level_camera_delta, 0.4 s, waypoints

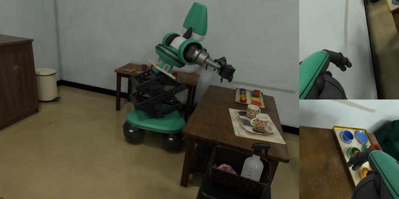R 745 582 2007, -1 100 0, 93 0 38, 74, tips 15 2 124, 24 91 126, 7 92 125, -10 40 66, -22 39 59. L 706 583 2416, -1 100 1, -100 -1 -4, 75, tips 15 -2 124, 24 -91 126, 6 -92 125, -10 -40 66, -21 -39 59. Base. Camera 1183, 3 38 93, 100 -8 0

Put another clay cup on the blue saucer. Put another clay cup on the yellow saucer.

R500499500500500500500t500500500i500500500m500500500r500500500l500500500 L500499500500500500501t500500500i500500500m500500500r500500500l500500500 B441495632
